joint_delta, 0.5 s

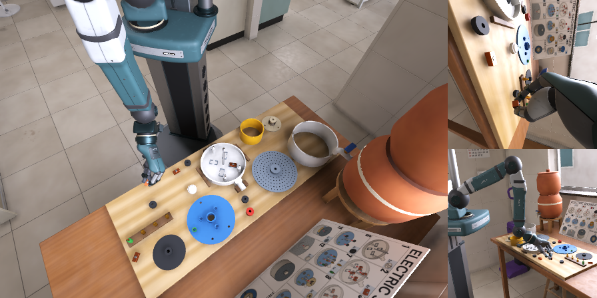R joints -16 59 127 -58 -54, 519 114 69, 53 -35 -77, 55 83 0, 0, tips 13 38 124, 23 56 126, 6 44 69. Torso joints 728. Base. Camera 732 419 748, -51 -10 -86, -23 97 2

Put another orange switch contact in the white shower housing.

R329467611419496500t504519494i496482493m500500495 B500500500
